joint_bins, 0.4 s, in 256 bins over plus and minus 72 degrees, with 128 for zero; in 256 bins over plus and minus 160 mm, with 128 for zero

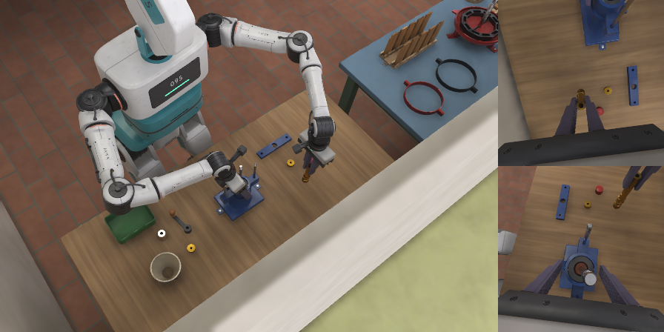R joints 88 28 -96 102 -91 63 -8, 442 3 110, 5 34 -94, 99 -14 0, 91. L joints 97 31 -105 69 -80 83 -61, 572 219 138, -1 0 -100, -99 13 1, 19. Torso joints 339. Base. Camera 942 -532 1546, -32 37 -87, 70 71 4

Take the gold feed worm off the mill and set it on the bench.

128 128 128 128 127 128 128 181 120 127 127 121 125 121 122 2 128 128 128 128
